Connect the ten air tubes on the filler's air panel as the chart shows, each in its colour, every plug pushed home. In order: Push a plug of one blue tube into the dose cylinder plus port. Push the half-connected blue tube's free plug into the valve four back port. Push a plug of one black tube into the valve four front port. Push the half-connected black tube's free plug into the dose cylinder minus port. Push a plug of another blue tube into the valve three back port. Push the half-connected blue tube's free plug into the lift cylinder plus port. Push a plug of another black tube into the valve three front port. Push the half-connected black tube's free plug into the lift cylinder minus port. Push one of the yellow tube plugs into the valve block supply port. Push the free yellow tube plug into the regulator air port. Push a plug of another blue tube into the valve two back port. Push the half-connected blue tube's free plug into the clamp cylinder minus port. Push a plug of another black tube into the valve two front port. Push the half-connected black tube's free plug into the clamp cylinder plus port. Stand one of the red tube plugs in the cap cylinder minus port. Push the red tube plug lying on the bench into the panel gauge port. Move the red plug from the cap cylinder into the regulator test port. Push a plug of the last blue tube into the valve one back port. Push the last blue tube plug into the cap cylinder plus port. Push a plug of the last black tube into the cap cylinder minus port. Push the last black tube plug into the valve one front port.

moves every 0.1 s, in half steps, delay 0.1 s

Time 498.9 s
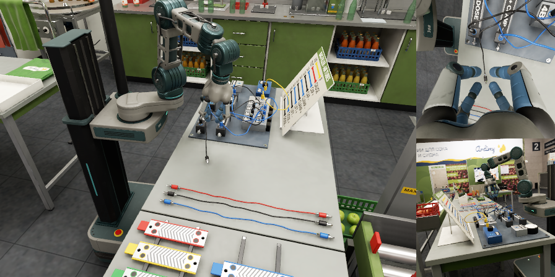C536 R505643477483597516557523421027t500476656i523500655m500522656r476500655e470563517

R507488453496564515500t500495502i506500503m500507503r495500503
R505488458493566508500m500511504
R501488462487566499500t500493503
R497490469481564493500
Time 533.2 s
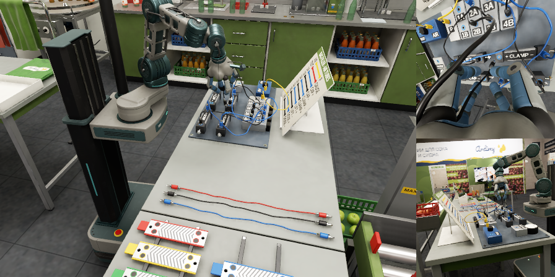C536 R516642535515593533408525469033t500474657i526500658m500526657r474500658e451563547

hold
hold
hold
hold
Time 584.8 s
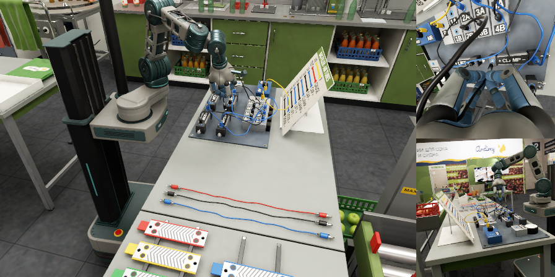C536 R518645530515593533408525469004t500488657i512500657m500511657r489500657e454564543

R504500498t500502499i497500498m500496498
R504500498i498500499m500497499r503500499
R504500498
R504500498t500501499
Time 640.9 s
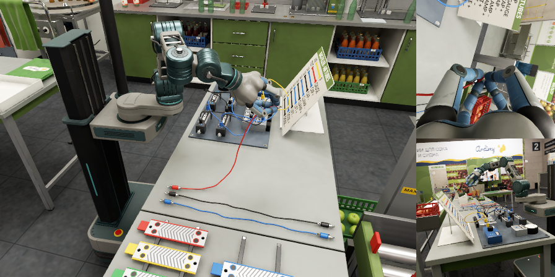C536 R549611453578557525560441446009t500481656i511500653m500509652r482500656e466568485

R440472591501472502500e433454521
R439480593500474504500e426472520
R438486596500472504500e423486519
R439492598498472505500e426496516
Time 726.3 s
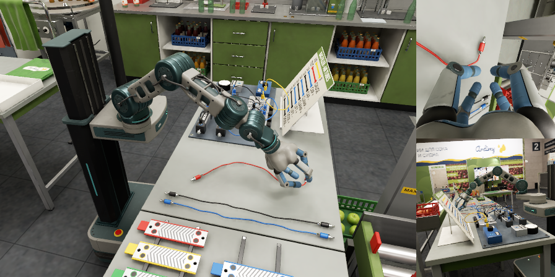C536 R578665419572570496545449426035t500473658i527500658m500527657r473500658e474590452

R525480469499496474500
R514488483499498483500
R506496493
hold
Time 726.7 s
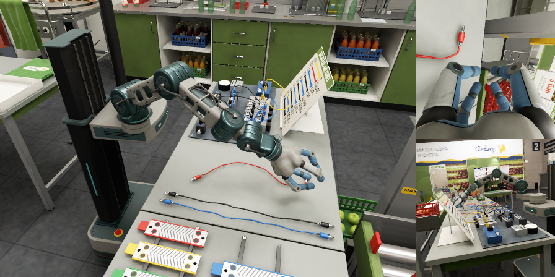C536 R583661414582558497538442428035t500473658i527500658m500527657r473500658e474594448

hold
hold
hold
R500504511494492507500t500499500i501500500m500501500r499500500
R502506523488486512500
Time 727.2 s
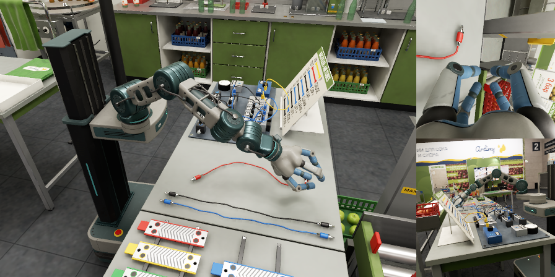C536 R583661415581558497539442428035t500473658i527500658m500527657r473500658e474594448

R505508531482482514500
R505508531480478518500
R504508529478478519500
R506510528478478519500
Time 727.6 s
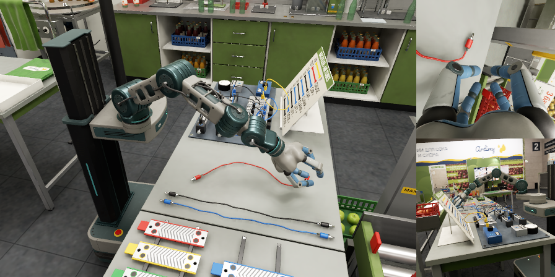C536 R584663421575567500555439443037t500472658i528500658m500528658r472500658e477592452

R506510528478478519500
R506510524478478519500
R505510522479478521500
R505510522480478520500
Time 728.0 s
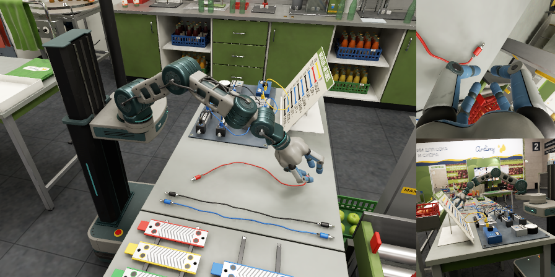C536 R584666427563577499573440467037t500472658i528500658m500528658r472500658e482592456

R506510519480480518500
R506508517478480519500
R506508517478478519500
R507510516478478519500
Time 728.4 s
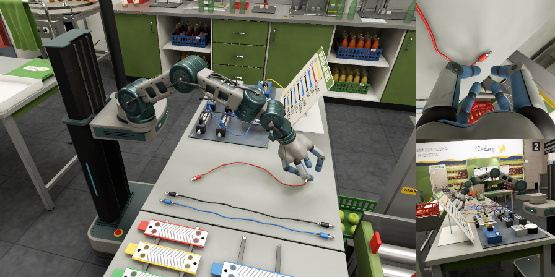C536 R585668430554584496583446486037t500472658i528500658m500528658r472500658e487593460

R507510515478478519500
R506510513478478519500
R505512511478480519500
R506512508478480519500
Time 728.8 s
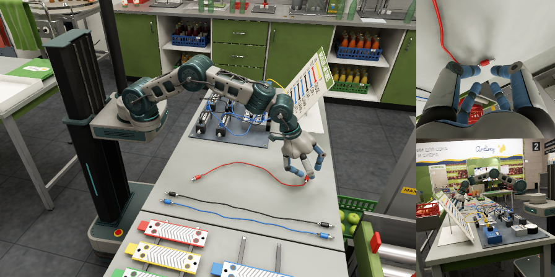C536 R586670433544589490590457509037t500472658i528500658m500528658r472500658e493595466

R506510508478478519500
R506512508480480518500
R506518508482484514500
R506526508487490510500
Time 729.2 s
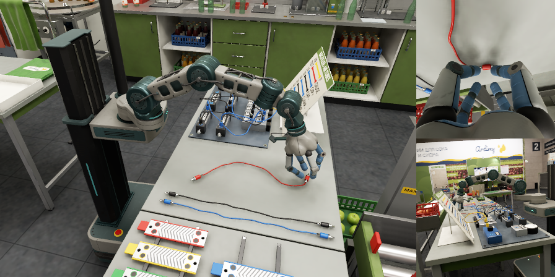C536 R587673435534592483591472529037t500472658i528500658m500528658r472500658e499598471

R504528505494496505500
R503526501
R500516500
hold
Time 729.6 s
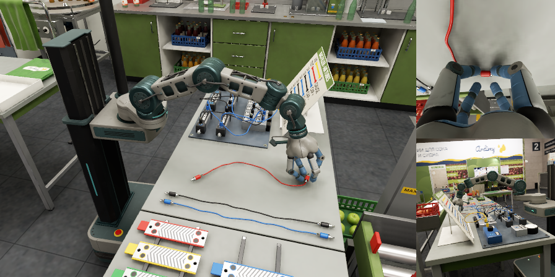C536 R588678435532593480591476533037t500472658i527500657m500528658r472500658e501600472

R500506500
Rt500505500i496500501m500495500r505500500
Ri492500501
Rt500505500i497500501m500495500r505500500
Rt500505500i496500501m500495500r506500500
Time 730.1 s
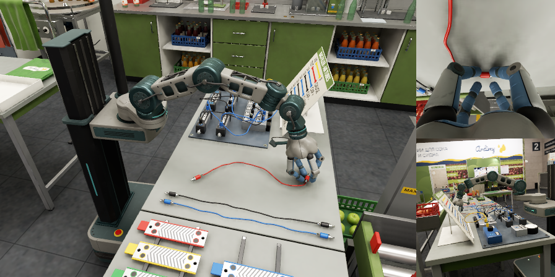C536 R588678435531593480591476533029t500477657i521500657m500524658r476500658e501600472

Rt500505500i498500500m500495500r506500500
Rt500501499i498500499m500497499r503500499
Rt500505497i492500496m500491496r508500496
Rt500508496i486500494m500486493r513500493
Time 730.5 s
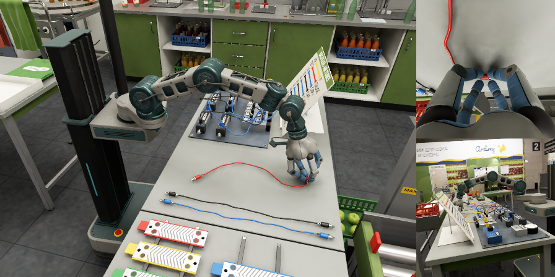C536 R588679435531593480591476533020t500481657i518500657m500520657r481500657e501600472

Rt500509497i486500494m500487494r513500494
Rt500503499i495500498m500495498r505500498
Rt500504499i494500498m500496499r506500498
hold
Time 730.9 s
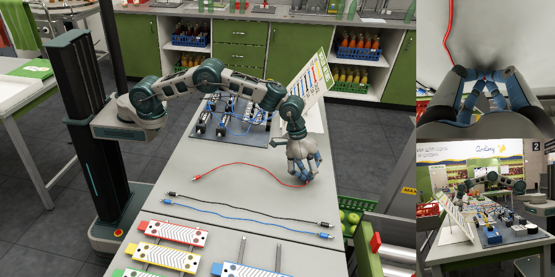C536 R588679435532593480591476533010t500484656i512500655m500513654r486500655e501600472

Rt500505498i493500497m500495498r507500497
Ri493500496m500495497
R491502495504510498500t500504498i495500497m500496498r505500497
R484502488507522497500t500502499i497500498m500498499r503500498e487498491
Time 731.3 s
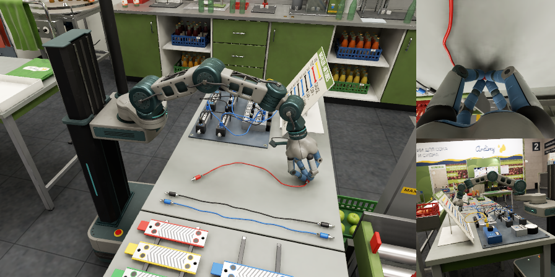C536 R587678435532593480592475530010t500484656i512500655m500513655r486500655e501600472

R474502481508530494500i498500499m500499500r502500499e481496487
R471502480510534493500t500501499m500500499
R469502481510536493500
R469502481510538493500m500499499
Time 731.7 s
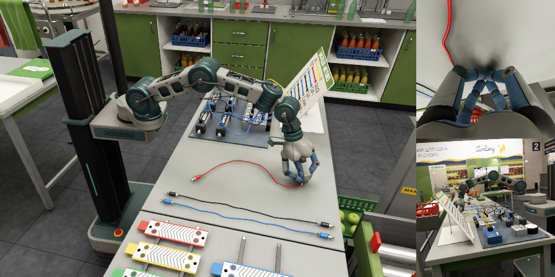C536 R582678431531592478595469506010t500485655i512500655m500514655r486500655e497598470

R468502483510536493500t500502499i496500498m500496499r504500498
R469502485510536493500t500504498i494500496m500493497r508500496
R469504485510536493500t500505498i493500496m500492496
R470504487511536495500
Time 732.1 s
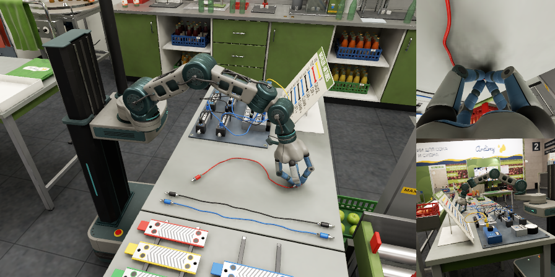C536 R576678428530592477591465478009t500485655i509500653m500513655r487500655e493594468

R468504488513536494500
R471502489513536494500t500499501i500500501m500499500r499500500
R470502487512536497500t500495503i509500504m500505503r493500504
R473502488513534499500m500505503
